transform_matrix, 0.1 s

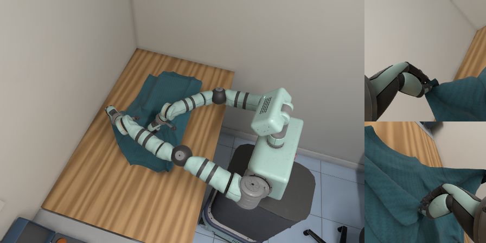R 647 41 849, 5 -15 -99, 70 71 -8, 0, tips 13 35 103, 17 47 105, 3 46 104. L 843 126 999, 44 -17 -88, -83 31 -47, 0, tips 14 -37 102, 17 -48 105, 3 -45 104. Base. Camera 239 652 2061, 21 -52 -83, -90 -44 5
right matrix: -0.713 0.700 0.045 0.647 0.688 0.710 -0.153 0.041 -0.140 -0.078 -0.987 0.849; gripper: 0.000; thumb: 0.013 0.035 0.103; index: 0.017 0.047 0.105; middle: 0.003 0.046 0.104
left matrix: -0.350 -0.828 0.437 0.843 -0.937 0.308 -0.166 0.126 0.002 -0.467 -0.884 0.999; gripper: 0.000; thumb: 0.014 -0.037 0.102; index: 0.017 -0.048 0.105; middle: 0.003 -0.045 0.104
base: 0.000 0.000 0.000

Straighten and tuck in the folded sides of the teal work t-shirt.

right matrix: -0.710 0.702 0.046 0.647 0.691 0.708 -0.147 0.041 -0.136 -0.073 -0.988 0.849; thumb: 0.015 0.051 0.096; index: 0.017 0.034 0.099; middle: 0.004 0.042 0.102
left matrix: -0.350 -0.828 0.437 0.843 -0.937 0.309 -0.166 0.126 0.002 -0.467 -0.884 0.999; thumb: 0.015 -0.050 0.097; index: 0.017 -0.035 0.100; middle: 0.004 -0.042 0.102
